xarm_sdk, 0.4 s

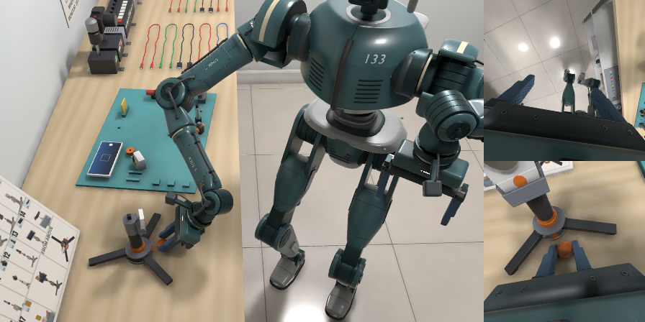R 523 -273 18, 41 -57 -71, -80 -59 1, 31. L 387 253 372, 0 0 -100, 0 -100 0, 110. Base. Camera 1003 269 1025, -59 -37 -71, -53 85 0
right.set_servo_cartesian([522.9, -273.2, 17.8, 179.5, -44.7, -53.2])
right.set_gripper_position(237)
left.set_servo_cartesian([386.9, 252.8, 372.5, -180.0, 0.0, 0.1])
left.set_gripper_position(850)
base.move(0.0, 0.0, 0.0)

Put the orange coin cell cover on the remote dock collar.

right.set_servo_cartesian([523.5, -274.0, 23.1, 179.5, -44.8, -53.2])
right.set_gripper_position(0)
base.move(-0.1, 0.0, 0.0)
